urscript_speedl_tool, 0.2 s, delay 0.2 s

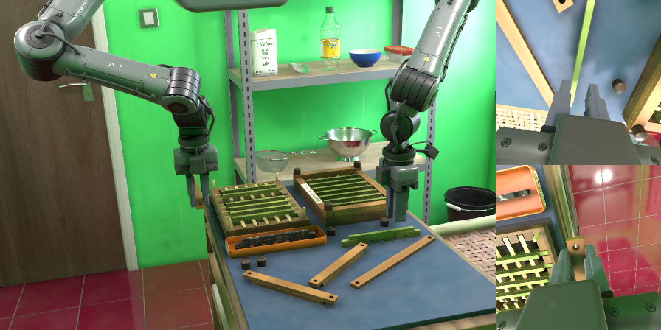R -138 479 1161, 0 100 0, -98 0 -21, 19. L 304 520 1122, 0 100 0, -20 -1 98, 22. Base. Camera 594, -2 33 95, 100 5 0

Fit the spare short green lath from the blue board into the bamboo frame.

speedl(in_tool([0.000, 0.000, 0.000, 0.00, 0.00, 0.00]), a=5) # right
rq_move(255) # right
speedl(in_tool([0.000, 0.000, 0.000, 0.00, 0.00, 0.00]), a=5) # left
rq_move(196) # left
set_base([0.000, 0.000, 0.00])
